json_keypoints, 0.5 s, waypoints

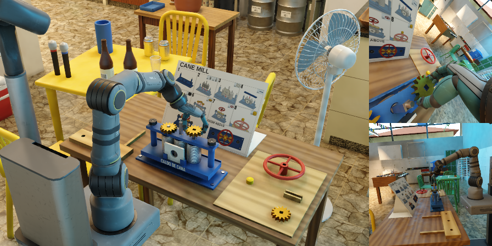R 440 -67 177, 0 0 -100, 36 -93 0, 45, tips 13 9 105, 18 67 105, 4 66 105. Base. Camera -652 -720 985, 72 46 -52, 53 -85 0
{"arm": {"points": [439.6, -67.4, 296.5, 428.4, -37.0, 176.6, 451.5, -97.2, 176.5], "thumb": [13.3, 9.3, 104.6], "index": [17.8, 66.5, 104.8], "middle": [3.9, 66.2, 105.0]}, "base": [0.0, 0.0, 0.000]}

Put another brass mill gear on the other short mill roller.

{"arm": {"points": [436.7, -70.0, 285.4, 430.6, -45.0, 165.5, 448.5, -91.4, 165.3], "thumb": [14.2, 30.3, 101.4], "index": [17.7, 55.6, 103.1], "middle": [3.3, 57.4, 103.2]}, "base": [-0.1, 0.0, 0.000]}
